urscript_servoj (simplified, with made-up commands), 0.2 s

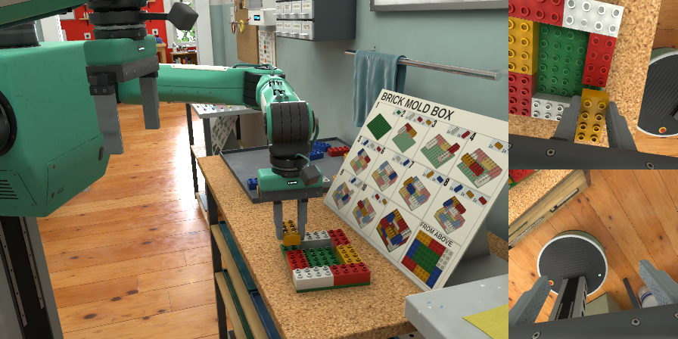R joints 127 58 -93 128 -57 100 -108, 382 -241 306, 0 0 -100, 0 -100 0, 110. L joints 84 14 -88 91 85 -91 5, 563 -32 58, -1 0 -100, -95 -30 1, 30. Torso joints 547. Base. Camera 649 -786 451, -18 92 -33, 98 18 -5
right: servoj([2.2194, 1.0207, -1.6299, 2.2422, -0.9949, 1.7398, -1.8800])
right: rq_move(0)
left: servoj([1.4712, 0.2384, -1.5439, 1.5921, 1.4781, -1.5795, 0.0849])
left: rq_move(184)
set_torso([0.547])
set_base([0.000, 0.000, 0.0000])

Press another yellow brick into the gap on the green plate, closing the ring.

left: servoj([1.4710, 0.2423, -1.5436, 1.5960, 1.4781, -1.5798, 0.0852])
left: rq_move(207)
set_base([0.000, 0.000, 0.0001])
